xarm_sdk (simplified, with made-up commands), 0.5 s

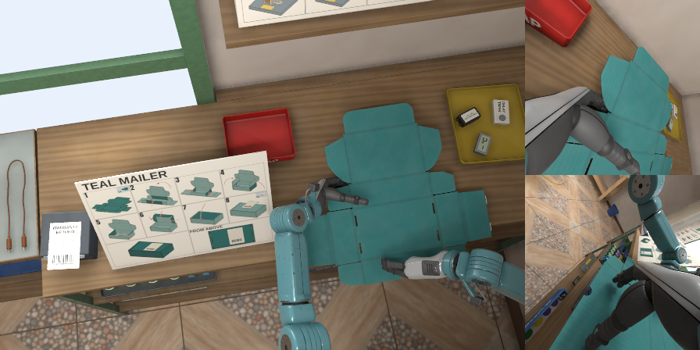R 476 4 812, 33 1 -95, 7 100 3, 96, tips 15 -12 123, 21 106 124, 4 106 126. L 671 106 861, -9 -98 -16, -71 -5 70, 96, tips 15 12 123, 21 -106 124, 4 -106 126. Base. Camera 322 394 2196, 30 -4 -95, -16 -99 0
right.set_servo_cartesian([476.3, 4.2, 811.6, 178.1, 19.0, 175.6])
right.set_gripper_position(850)
right.move_thumb(15.0, -12.2, 123.0)
right.move_index(21.2, 106.0, 124.1)
right.move_middle(4.1, 106.0, 125.8)
left.set_servo_cartesian([671.1, 105.6, 860.9, 102.9, -44.2, -14.1])
left.set_gripper_position(850)
left.move_thumb(15.2, 12.1, 123.1)
left.move_index(21.1, -106.0, 124.1)
left.move_middle(3.9, -106.0, 125.9)
base.move(0.0, 0.0, 0.0)

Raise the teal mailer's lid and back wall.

right.set_servo_cartesian([555.5, -15.6, 836.3, 178.2, 19.5, 175.6])
right.move_thumb(15.0, -12.0, 123.1)
right.move_index(21.2, 105.6, 124.3)
right.move_middle(4.1, 106.0, 124.8)
left.set_servo_cartesian([671.1, 105.8, 861.0, 103.2, -44.1, -14.3])
left.move_thumb(15.2, 12.0, 123.1)
left.move_index(21.2, -105.7, 124.2)
left.move_middle(3.9, -106.2, 125.8)
base.move(0.0, 0.1, 0.0)
